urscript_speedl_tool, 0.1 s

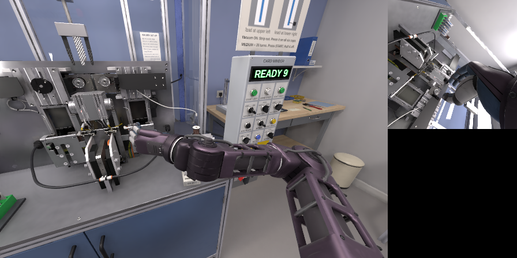R -130 181 344, -34 0 94, -94 0 -34, 25, tips 13 21 105, 17 59 106, 3 59 105, -11 59 102, -23 61 92. Base. Head -20 26. Camera 496, 0 44 90, 100 0 0

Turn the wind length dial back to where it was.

speedl(in_tool([0.000, 0.005, 0.000, 0.00, 0.00, 0.00]), a=5)
rq_move(174)
set_thumb([0.000, 0.000, 0.000])
set_index([0.000, 0.000, 0.000])
set_middle([0.000, 0.000, 0.000])
set_ring([0.000, 0.000, 0.000])
set_little([0.000, 0.000, 0.000])
set_base([-0.017, -0.290, 0.00])
set_head([0.00, 0.00])
